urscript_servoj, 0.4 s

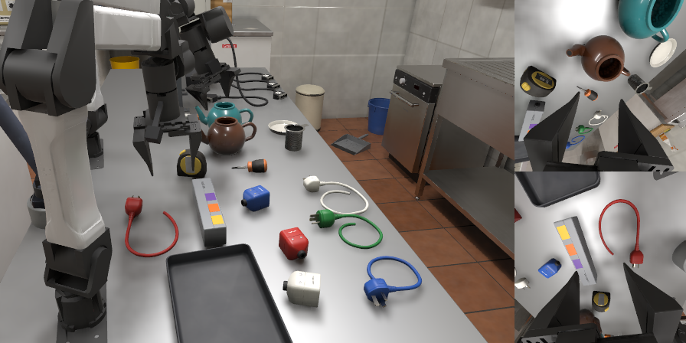R joints 54 2 98 75 92 -30, 236 -105 138, 7 4 -100, -99 12 -6, 75. L joints 24 1 96 59 94 -51, 397 199 164, 39 -10 -91, 89 28 35, 66. Camera 155 -812 507, 30 83 -47, 95 -32 3
servoj([0.9393, 0.0352, 1.7153, 1.3170, 1.6029, -0.5165]) # right
rq_move(1) # right
servoj([0.4236, 0.0222, 1.6820, 1.0246, 1.6422, -0.8925]) # left
rq_move(30) # left

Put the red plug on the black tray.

servoj([1.2343, 0.0901, 1.8249, 1.2191, 1.6054, -0.1151]) # right
servoj([0.4074, 0.0302, 1.6744, 1.0055, 1.6430, -0.9159]) # left
